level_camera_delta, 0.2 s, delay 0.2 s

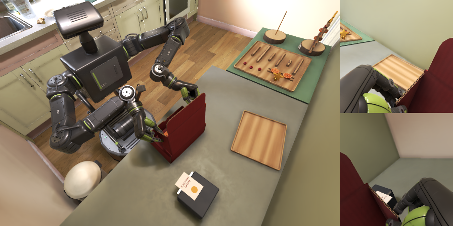R -60 591 306, 79 54 -29, -30 -7 -95, 0, tips 17 39 124, 16 55 125, 6 45 63, -10 42 56, -22 42 51. L 85 587 456, 31 59 -75, -94 7 -33, 1, tips 17 -39 124, 24 -58 127, 6 -53 125, -10 -43 56, -22 -41 51. Base. Camera 1534, -4 81 59, 100 4 0

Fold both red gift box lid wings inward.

R497522516489503483500t498508497i502489496m500500500r499500500l500500500 L485521504491496491499t500490496i498513495m500503499r500500500l501500500 B500500500
